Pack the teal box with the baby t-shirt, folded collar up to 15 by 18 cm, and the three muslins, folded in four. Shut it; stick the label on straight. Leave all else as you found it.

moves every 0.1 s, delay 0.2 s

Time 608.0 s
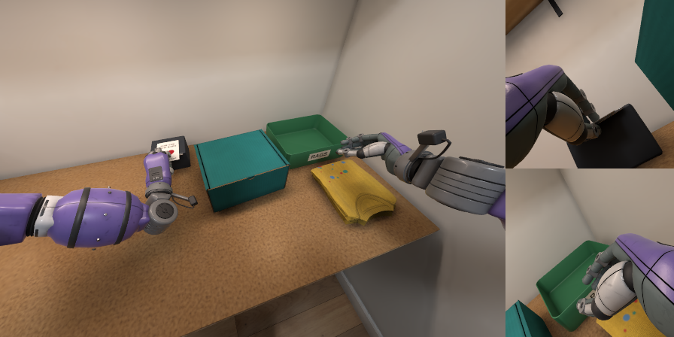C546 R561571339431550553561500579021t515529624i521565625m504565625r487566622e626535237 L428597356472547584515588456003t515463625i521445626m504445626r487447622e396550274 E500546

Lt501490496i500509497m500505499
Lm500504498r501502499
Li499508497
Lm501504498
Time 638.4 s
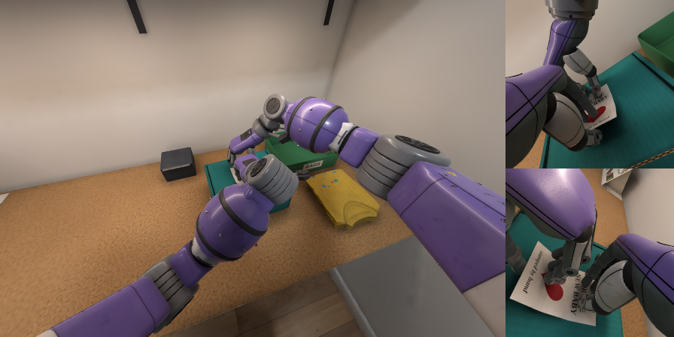C546 R491603352497600499401496487013t515533625i522561625m505561626r487562622e561551301 L498599335491598520539522410018t515470624i521437625m504436625r487436622e460598266 E500546

hold
Rt499499499 L500500499
hold
hold
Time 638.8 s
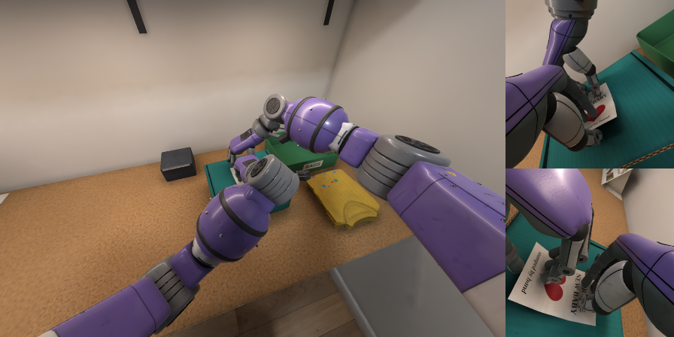C546 R492603352497600499401497487013t515533625i522561625m505561626r487562622e561551301 L499600334492598519539521410018t515470624i521437625m504436625r487436622e460598266 E500546

L500501499499500500500
L501501498498500499500e499498502
Rm499499499 L502500497498500499500e498497504
L502499497498500499500e497497505
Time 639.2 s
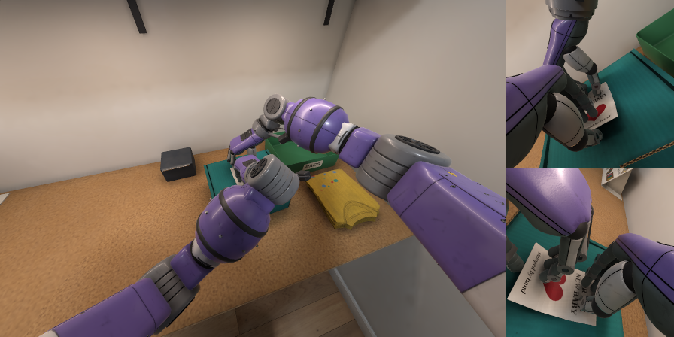C546 R491603352496600499401496487013t515533624i522561625m505561626r487562622e561551301 L499600334492598518539520410018t515470624i521437625m504436625r487436622e460598266 E500546

L501500497498500499500
L501500498498500499500
Rt500499501m500501501
L500500499499500500500
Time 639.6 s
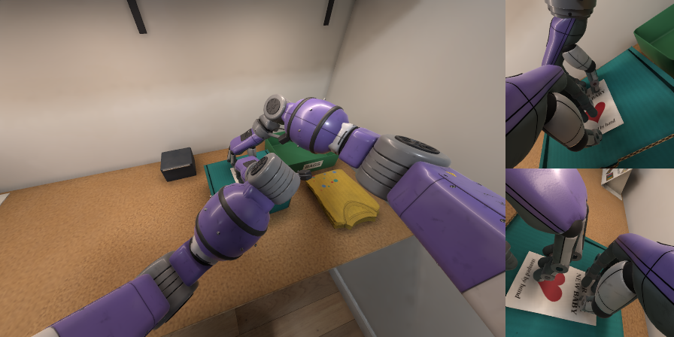C546 R492603352497600499401496487013t515533624i522561625m504560625r487562622e561551301 L499600332493599515539517410018t515470624i521437625m504436625r487436622e459597267 E500546

hold
L500500500
L500500501500501500500
L501501500497505499500
L501502499495509498500
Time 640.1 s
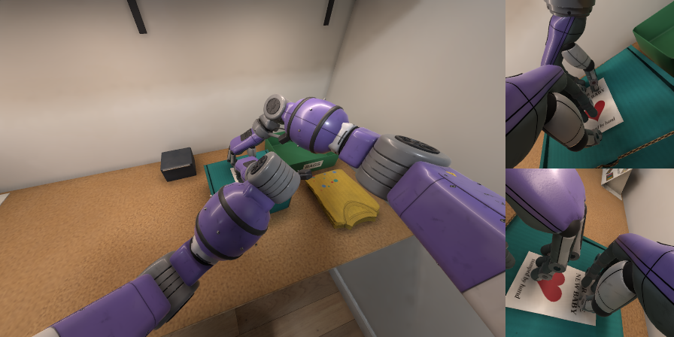C546 R492603352497600499401496487013t515533625i522561625m504561626r487562622e561551301 L500600332494599514539516409018t515470624i521437625m504436625r487436622e460597267 E500546

L501503498493511498500
L501504498493511498500
L501504499493511498500
L501504499494511498500
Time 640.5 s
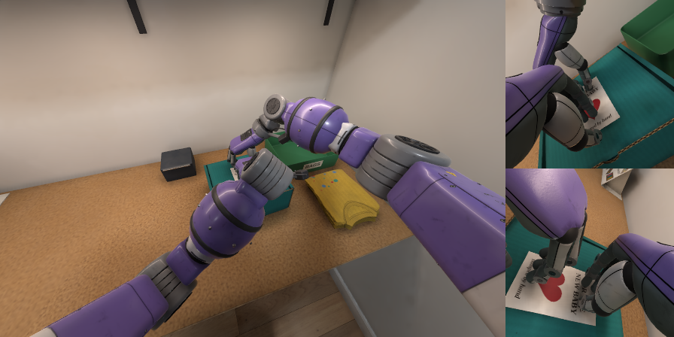C546 R492603352497600499401497487013t515533625i522561625m504561626r487562622e561551301 L500600331497600509529509405018t515470624i521437625m504436625r487436622e458597267 E500546

L501504499496507499500
L501504499
L500504500
L500503500
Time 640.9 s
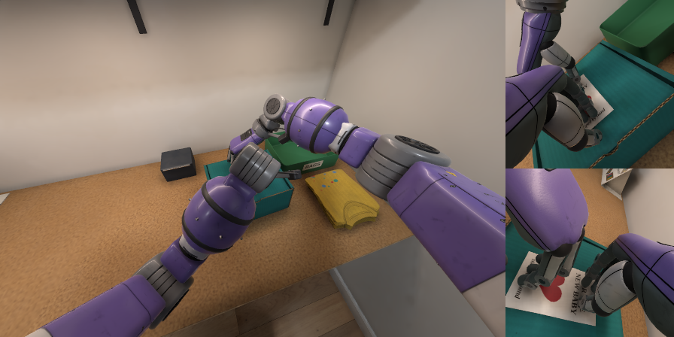C546 R492603352497600499401497487013t515533625i522561625m504561626r487562622e561551301 L501602330500600501516501401018t515470624i521437625m504436625r487436622e457597267 E500546

hold
hold
hold
L499496500
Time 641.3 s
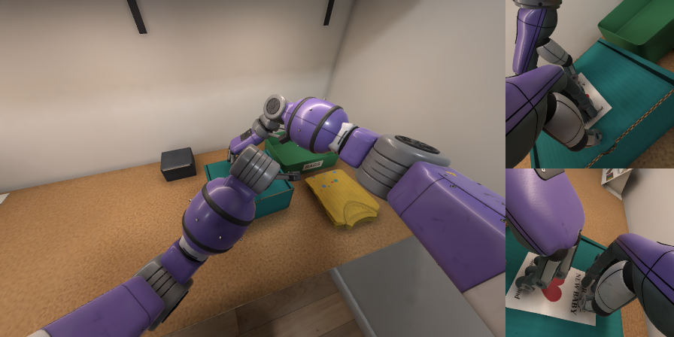C546 R492603352497600499401497487013t515533625i522561625m504561626r487562622e561551301 L501603330500600500516500401018t515470624i521437625m504436625r487436622e456597266 E500546

Rt499499500 L497491499
L491490498500501500500
L484492497500503500500
L475494495500504500500e478502498
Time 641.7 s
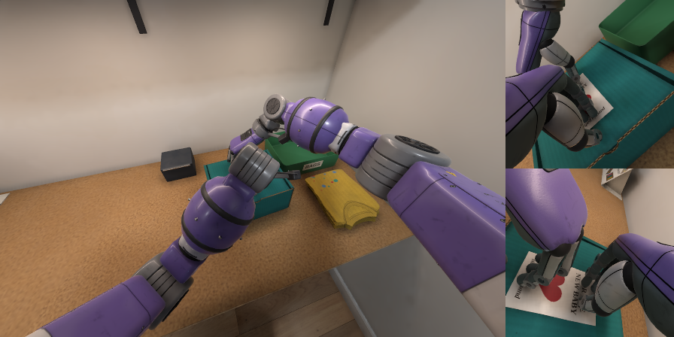C546 R491603352497600499401497487013t515533625i522561625m504561626r487562622e561551301 L500602330500600500516500401018t515470624i521437625m504436625r487436622e456597267 E500546

L469495494500504500500e467500498
L467498493500504500500e461498497
L467500492500504500500e463499493
L467503492499504500500
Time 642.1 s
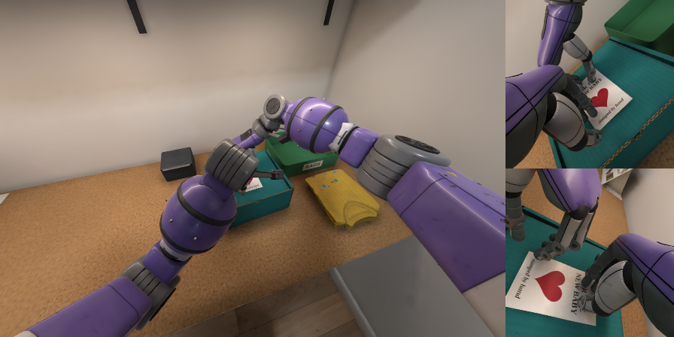C546 R491603352497600499401496487013t515533624i522561625m504561626r487562622e561551301 L491599328500600500511501401018t515470624i521437625m504437625r487436622e448597267 E500546

Rt500499500 L469505493499503500500
L475505494500502500500
L482505495500502500500
L491506498
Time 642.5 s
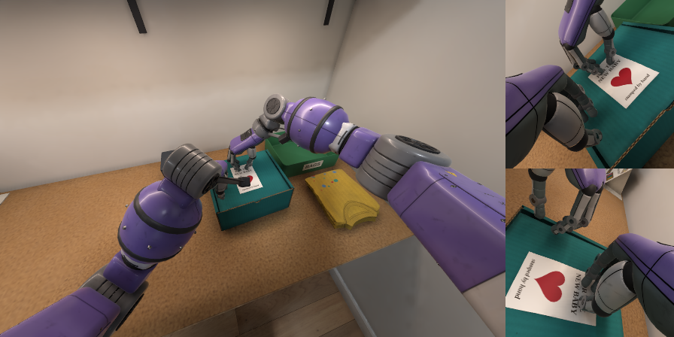C546 R492603352497600499401497487013t515533624i522561625m504561626r487562622e561551301 L477599324500600500506500400018t515470624i521437625m504436625r487436622e434598262 E500546

L497507499
L499506500
L500505500
hold
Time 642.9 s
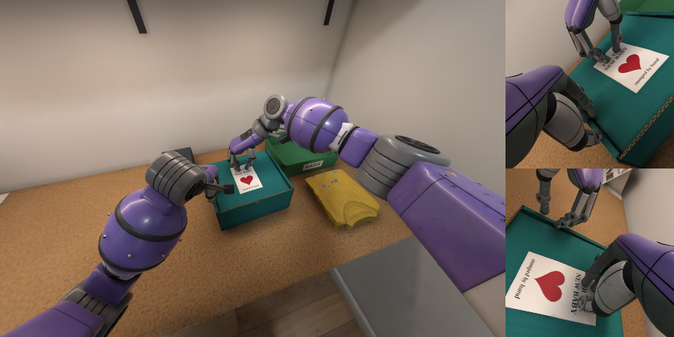C546 R492603352497600499401496487013t515533624i522561625m504561626r487562622e561551301 L472602323500600500504500400018t515470624i521437625m504436625r487436622e429598257 E500546

hold
Lt501500501
Lt501498500i500502500
Lt501494499i500504499m500502500
R500501499 Lt500500501i500499500m500500501
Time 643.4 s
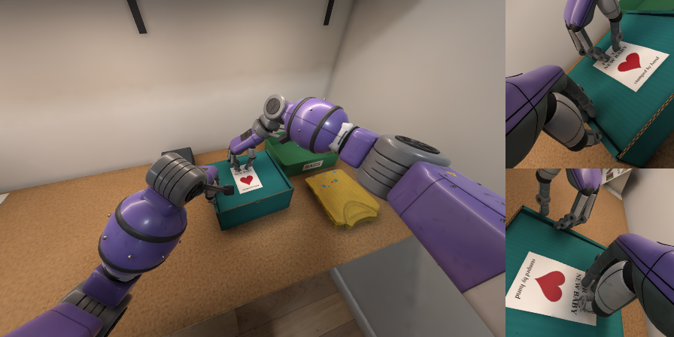C546 R492603352497600499401497487013t515533624i522561625m504561626r487562622e561551301 L472602323500600500504500400018t515470624i521437625m504437625r487436622e429599257 E500546

R501501498 Lm500499500
R502501496 Lt500501500m500499500
R502501495e509498498 L500504501
R502501494
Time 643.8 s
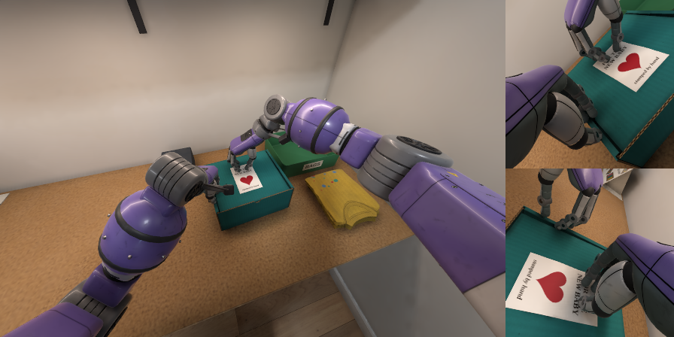C546 R492603352497600500401497487013t514533624i522561625m504561626r487562622e561551301 L472602323500600500504500400017t515469625i521437625m504437625r487436622e429599257 E500546

R503501494t501499501
R503501495t501499501
R502501495
Rt502499500
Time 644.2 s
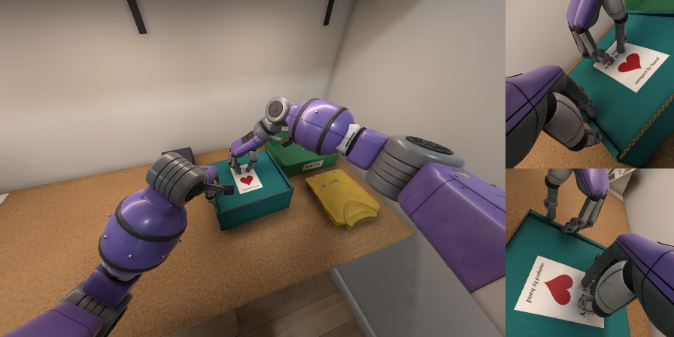C546 R493603349497600500401496487013t514533624i522561625m504561626r487562622e565551300 L472602323500600500504500400019t515470624i521437625m504436625r487436622e429598257 E500546

Rt502499500
R500501500
hold
R501501500 Lt500499501
R501501497
R502501494
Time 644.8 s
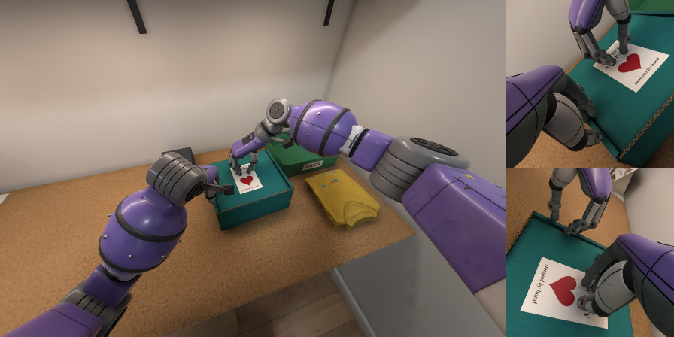C546 R493603348497600500401497487013t515532625i522561625m504561626r487562622e566551300 L472602323500600500504500400019t515470624i521437625m504437625r487436622e429598257 E500546

R503501492
R504501491
R504501491 Lt501499500
R503501493
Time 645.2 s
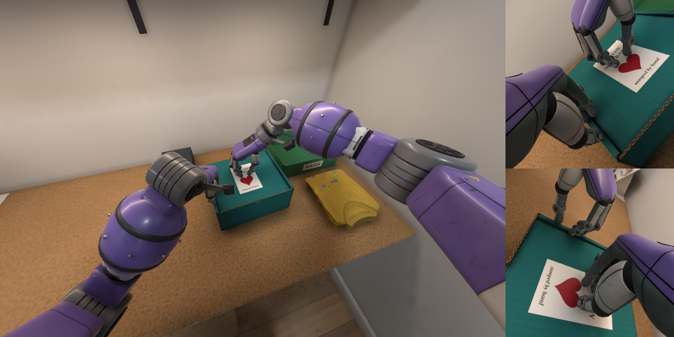C546 R494603345497600500401497487013t515533624i522561625m504561626r487562622e569552299 L472602323500600500504500400018t515470625i521437625m504437625r487436622e429598257 E500546

Lt501499499
hold
Rt499500500 L500500501500500500500
hold
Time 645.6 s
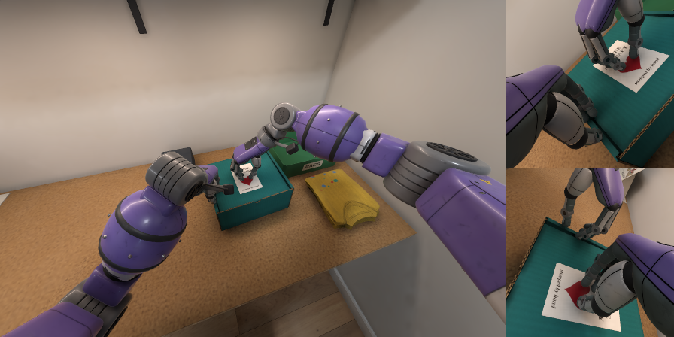C546 R495603342497600500401496487013t516532625i522561625m504561626r487562622e572552298 L472602323500600500504500400018t515470625i521437625m504437625r487436622e429598257 E500546

hold
Lt499501500
hold
hold
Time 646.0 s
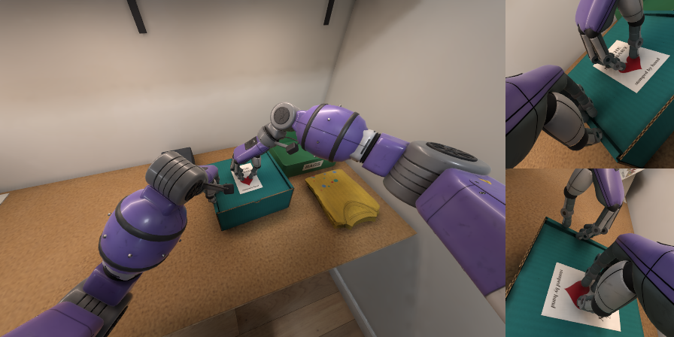C546 R495603342497600499401497487013t516533624i522561625m504561626r487562622e572552298 L472602323500600500504500400017t516469624i521437625m504437625r487436622e429598257 E500546

L500501500
Rt499500500 L500503500
R500501498
R501501495t499500500
R503501492
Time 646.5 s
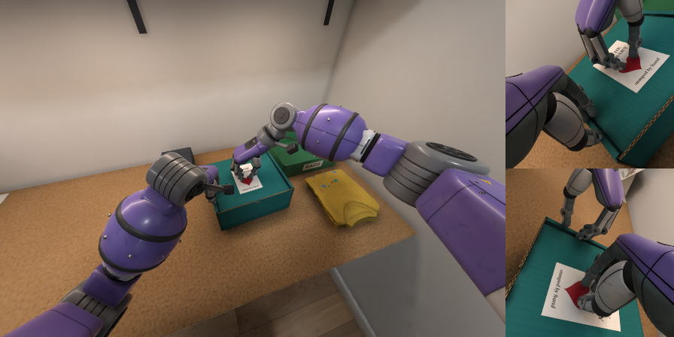C546 R495603342497600499401496487013t515533624i522561625m504561626r487562622e572552298 L472602323500600500504500400018t515470624i521437625m504437625r487436622e429599257 E500546

R504501491
R504501490
R504501490 Lt501499501
R504501491
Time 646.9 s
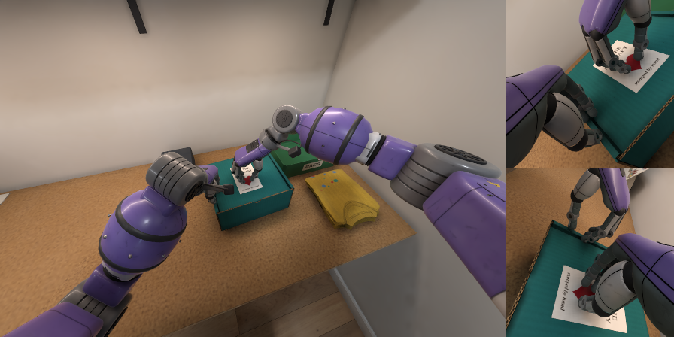C546 R496603339497600500401496487013t514533624i522561625m504561626r487562622e575552297 L472602323500600500504500400018t515470624i521437625m504437625r487436622e429599257 E500546

R504501491t501500500
R503501492
R503500493
R502500495t501499500
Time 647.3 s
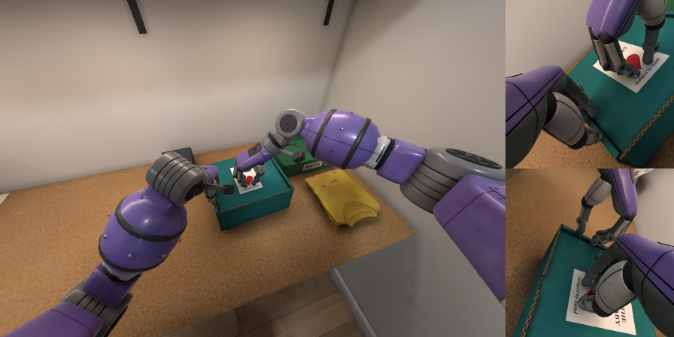C546 R498604335496600500401496487013t514533624i522561625m504561626r487562622e579553295 L472602323500600500504500400018t515469625i521437625m504437625r487436622e429598257 E500546

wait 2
Lt500500499
Rt500498500i499502500m500502500r500501500
Rr500502500
R500501501i500502500
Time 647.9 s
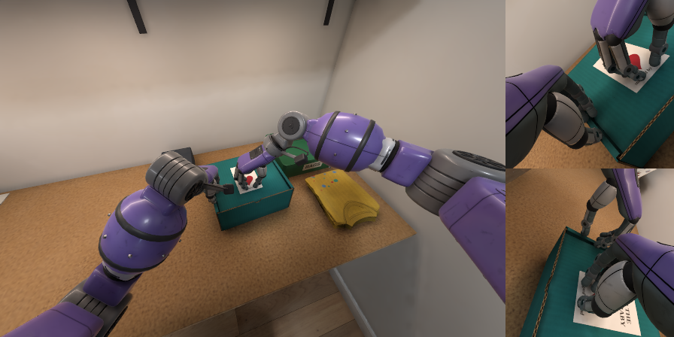C546 R499604333496600499401496487014t515532624i521561625m504561626r487562622e581553294 L472602323500600500504500400018t515470624i521437625m504437625r487436622e429598257 E500546

Rt500496500i500504500m500504500r500504500
hold
Rt500496500
Rt500497500
R500501501t500494500i500503500m500503499r501503500
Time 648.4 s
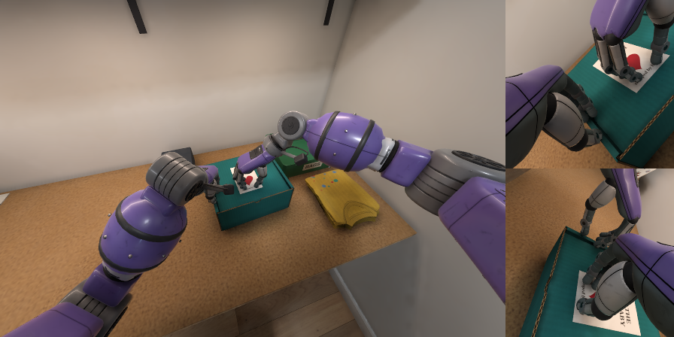C546 R499604333496600499401496487023t515528624i521566625m504566626r487567622e581553294 L472602323500600500504500400018t515470624i521437625m504437625r487436622e429599257 E500546

Rt500494500 Lt500500501
Rm500502500
Rt499494500i500503500m500502500r500503500
Rt499494500i500504500m500503500r500504500
Rt499494501i500503500r500503500
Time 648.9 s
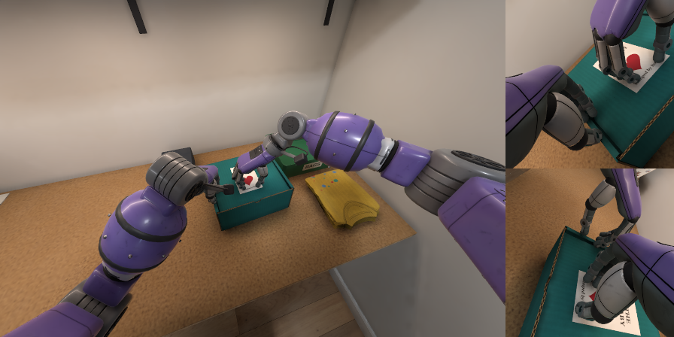C546 R499604334496600499401496487030t515524624i521569625m504569625r488569622e581553294 L472602323500600500504500400018t515470624i521437625m504437625r487436622e429598257 E500546

R499501501t500492501i500504500m500505500r500504500
Ri500503500
hold
hold
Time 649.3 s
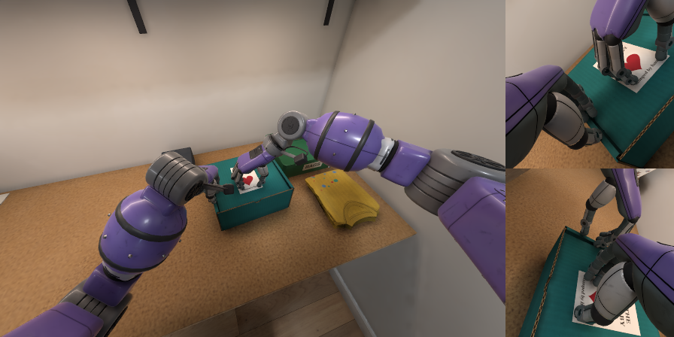C546 R498604334496600500401496487039t515519624i521573625m503573625r488573622e581553294 L472602323500600500504500400018t515469625i521437625m504437625r487436622e429598257 E500546

Lt500501500
hold
Rt500498500
hold
Rt499499500
R500501502
R499502504500501500500t499500500
R498501507 Lt500501500
R497501509
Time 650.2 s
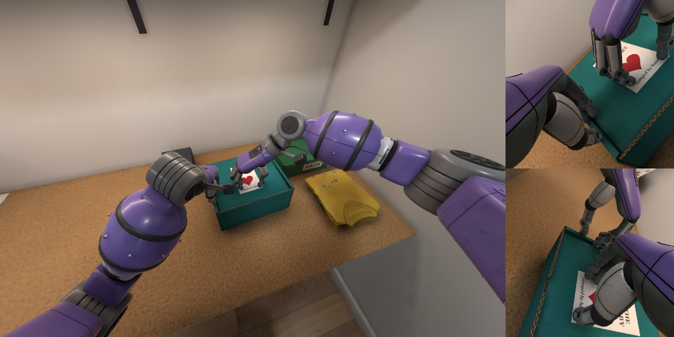C546 R498604334497600499401497487044t515516624i521575625m503575625r488575622e580553294 L472602323500600500504500400018t515470624i521437625m504437625r487436622e429598257 E500546

R495501511500501501500t498501500
R495501512t498502500
R495501513500501500500
R495501514500501500500t498502500
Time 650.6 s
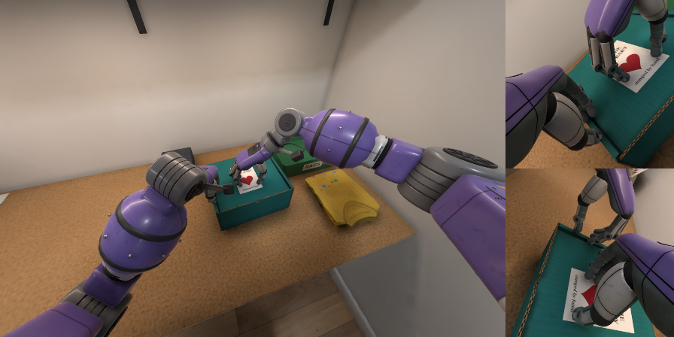C546 R497603337497600499401497489044t516516624i521575625m503575625r488575622e578553295 L472602323500600500504500400018t515470624i521437625m504437625r487436622e429598257 E500546

R495501513501501501500
R495501513501502501500t497502500
R495501513
R494502513500501500500
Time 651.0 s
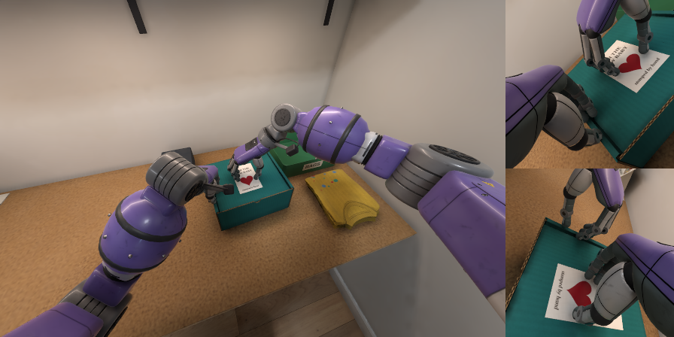C546 R495603342497600500401497490043t516517624i521575625m503575625r488576622e573553297 L472602323500600500504500400018t515470624i521437625m504437625r487436622e429598257 E500546

R494502513500501500500e487496505
R495502513 Lt501501500
R495502513500501501500
R495502512500501501500
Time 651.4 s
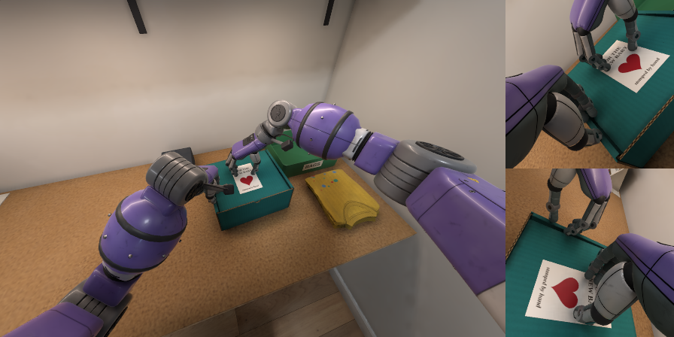C546 R493603347497600500400497493042t515518625i521575625m503575625r488576622e568552299 L472602323500600500504500400018t515470624i521437625m504437625r487436622e429599257 E500546

R495502511
R496502511500501500500t497501500
R497502509
R497502507501501501500
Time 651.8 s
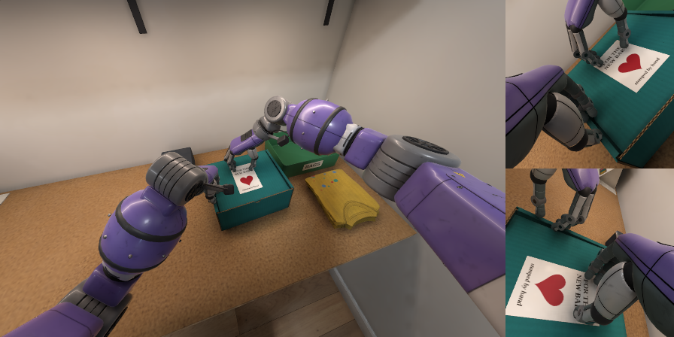C546 R491603352497600500400497494041t515519625i521575625m503575625r488576622e563551301 L472602323500600500504500400018t515470624i521437625m504437625r487436622e429599257 E500546

R498502505 Lt501500501
hold
R500503501500500500500
Rt498500499
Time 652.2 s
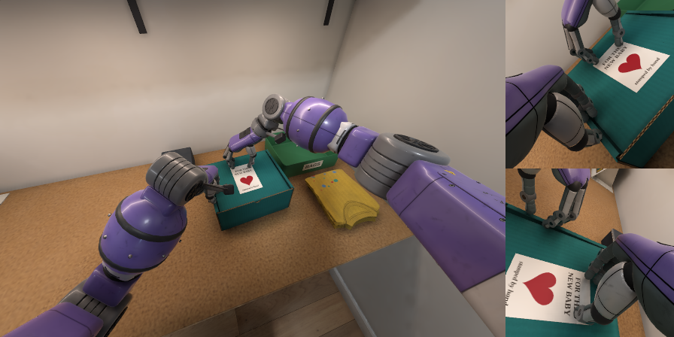C546 R490603355497600500400497495041t515519625i521575625m503575625r488576622e560550301 L472602323500600500504500400018t515470624i521437625m504437625r487436622e429599257 E500546

hold
R499502502 L500503502
R499502504 L499503504t500501500
R499502507 L499503506
R498502510 L498503509
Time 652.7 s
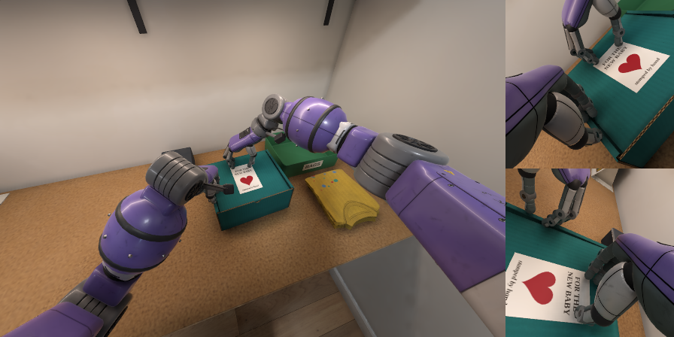C546 R490603355497600500400497495041t514519624i521575625m503575625r488576622e559550301 L472602323500600500504500400018t515470625i521437625m504437625r487436622e429598257 E500546

R497502512t498499501 L497503512
R497502513 L497503513t500496499
R498502513 L497503513t500495499
R498503513 L498503513t500494499
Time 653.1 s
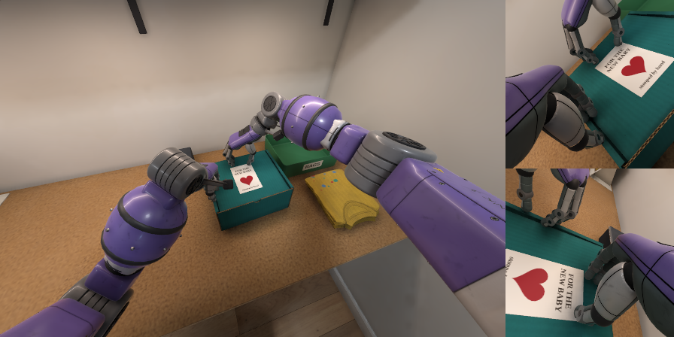C546 R489603359497600500400497495041t515519624i521575625m503575625r488576622e554550302 L471602327500600500504500400022t516474625i521437625m504437625r487436622e429598259 E500546

R497503512 L498503512
R497503510 L498503511t499494499
R498503508t497500500 L498502509
R499503506 L498502506
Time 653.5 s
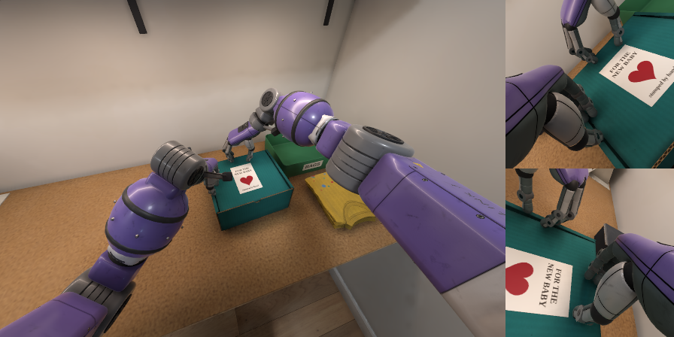C546 R489603363497600500400497496042t516518625i521575625m503575625r488576622e545547303 L471602331500600500504500400019t515471625i521437625m504437625r487436622e430597262 E500546

L499502504
Rt496500500
hold
Lt500499500
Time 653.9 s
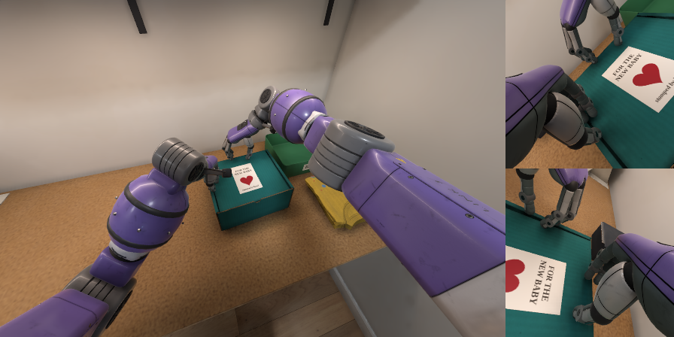C546 R488602365497600500400497496042t516518625i521575625m503575625r488576622e538545302 L470602333500600500504500400016t515468624i521437625m504437625r487436622e430596263 E500546

R500503501 Lt501500500
R502496499500501501500 L499497501m500499501
R504487495500503502500 L499491500501500500500t501501500
R508482487500505504500t500500499 L498485499502500500500t500507500i500495500m500494500r500495500
R511485477500506507500t502500500e565508494 L497483497502499500500t500507500
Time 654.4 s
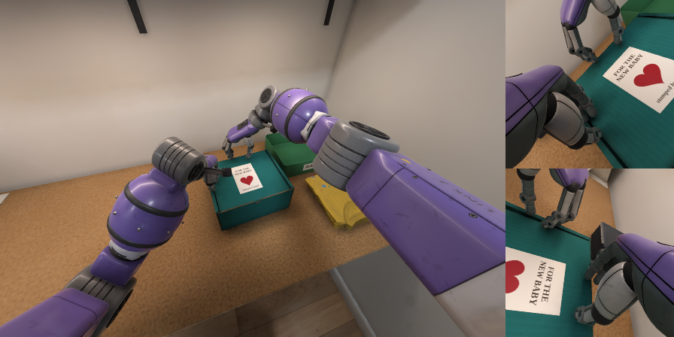C546 R489601365497600500400497497042t513518625i521575625m503575625r488576622e540546302 L470601333500600500504500400016t515468624i521437625m504437626r487436622e430596262 E500546

R514489470501506509500 L493484496503499501500t500504500i500497500m500497500r500497500
R518491462501506510500 L487485496503499501500t500505500i500496500m500496500r500496500
R521492457500506510500 L481487494503498500500i500496500r500496500
R522493453500506510500 L477488493503498500500t500506500i500494500m500494500r500494500
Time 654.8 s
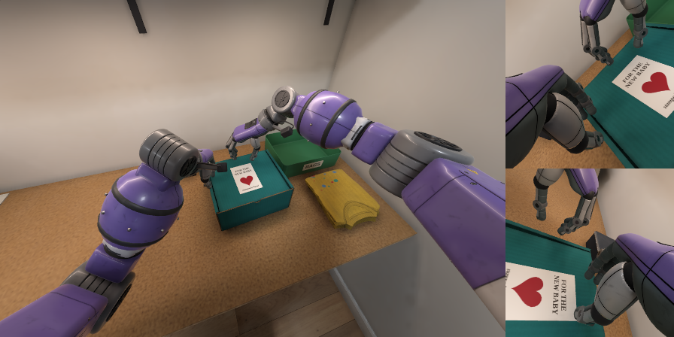C546 R493595355488599502401488505042t514518625i521575625m503575625r488576622e566549300 L468595332500600504504504400027t515474624i521432625m504432625r487432622e429595264 E500546

R521494453500506510500e554506466 L474490492504498500500i500497500m500497500r500497500
R521496453500506509500e550503463 L471492492504498501500t500506500i500495500m500495500r500495500
R519499456500506509500e542503463 L472494492503498501500t500504500i500497500m500497500r500497500
R516502459501506510500e538504461 L473494493503498500500t500506500i500495500m500495500r500494500
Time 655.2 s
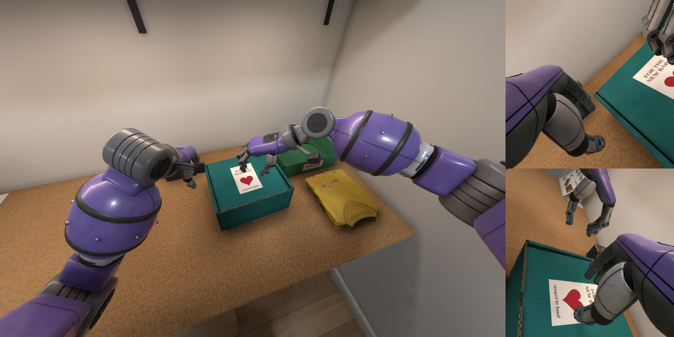C546 R502592336474597505405474514042t514518625i521575625m503575625r488576622e592553288 L458590330500600509507509401038t515480624i521426625m504426625r487426622e423594261 E500546

R514506462502507511500 L475495493503499500500t500503500i500497500m500497500r500497500
R513514462503508512500 L475496493503498501500t500506500i500494500m500495500r500495500
R510521464504509513500 L475496493503498501500t500503500i500497500m500497500r500497500
R507527469504509513500 L475496493503498501500t500505500i500495500m500495500r500495500
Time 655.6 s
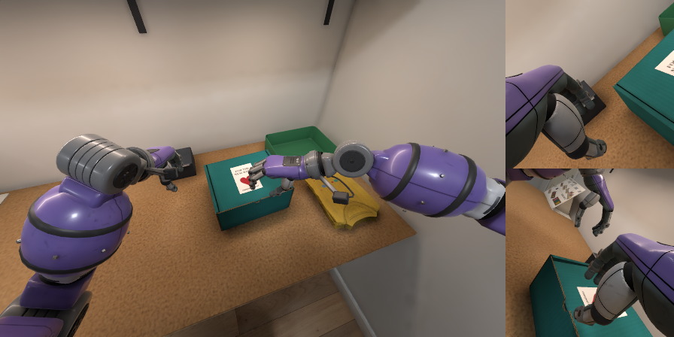C546 R508593319461592511411460523042t515518625i521575625m503575625r488576622e608554271 L447587327499599514510514401049t515485624i521421625m504421626r487420622e415593254 E500546

R503530478503508511500 L475497493503498501500i500497500
R499535488502505507500 L475498493503498500500
R496537495501503504500 L476499493502498500500
R495531500 L482500494502499500500
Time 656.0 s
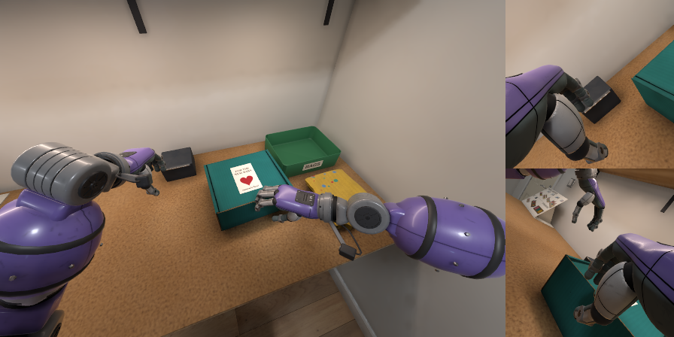C546 R510605308448583521423444531042t515518625i521575625m503575625r488576622e615559256 L436586324497598518512519403059t515490624i521416625m504416625r487415622e409593246 E500546

R496523503 L488500497
R497512506 L495500499
R498505508
R497501510
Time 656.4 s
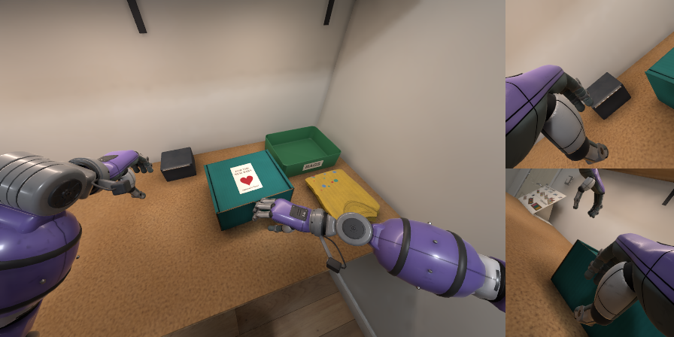C546 R508616308447582523425442532042t515518625i521575625m503575625r488576622e611571251 L429585322497598521514521403060t515491624i521416625m504416625r487415622e406592239 E500546

R497500511 L500500500
R497500512
R497500512r499502500
R497500512
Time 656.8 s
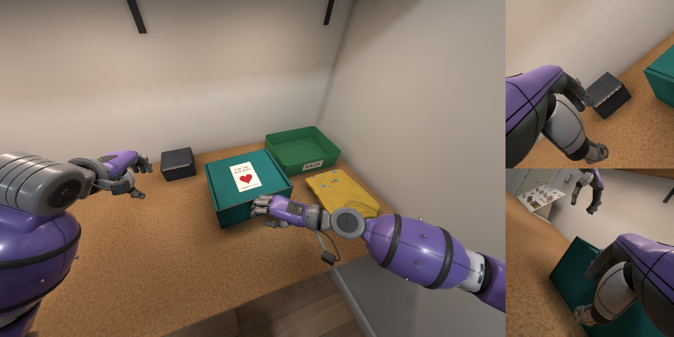C546 R507617312447582523425442531042t515518625i521575625m503575625r488575622e609573253 L429585322497598521514521403060t515491624i521416625m504416625r487415622e406592239 E500546

R497500512e495499511
R497500511e496499510
R498500510r499502499e495501507
R498500509
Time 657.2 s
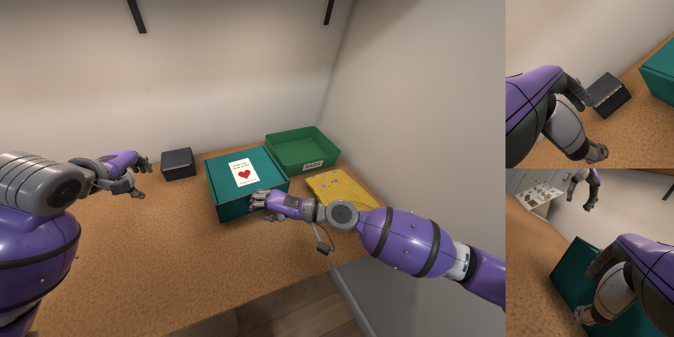C546 R506617317447582523425442531042t515518625i521575625m503575625r488575622e607574256 L429585322497598521514521403060t515491624i521416625m504416625r487415622e406592239 E500546

R498500507
R499501504
hold
Rr500501501
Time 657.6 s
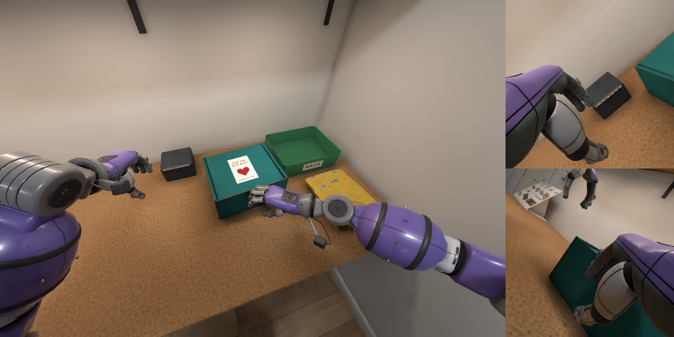C546 R505617320447582523425442531042t515518625i521575625m503575625r487576621e605575258 L429586322497598521514521403060t515491624i521416625m504416625r487415622e406592238 E500546

hold
R500500499t500499500i500502500m501502500r500503501
R506497494t500498500i500503500m501503500r500504500
R513492487i500502500m500501500r500502500
R519482486499501499500t501495500i500504500m500504500r500503500
R522473491499501498500t501498500i500501500m500501500r500499500
